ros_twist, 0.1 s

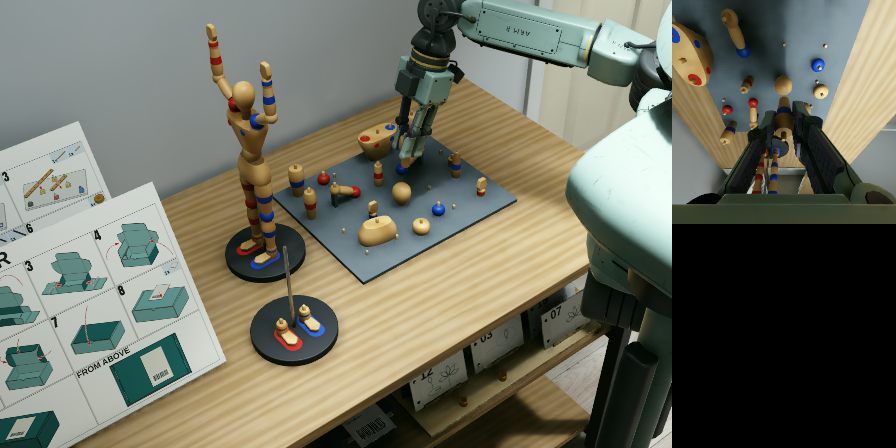R 765 -73 141, 0 31 -95, -100 -2 -1, 21. Base. Camera -206 700 1058, 63 -40 -66, -57 -82 -5

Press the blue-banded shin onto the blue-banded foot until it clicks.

twist: {linear: {x: -0.094, y: 0.209, z: 0.027}, angular: {x: -0.01, y: 0.03, z: 0.07}}
gripper: {position: 0.000}
cmd_vel: {linear: {x: 0.000, y: 0.000}, angular: {z: 0.00}}
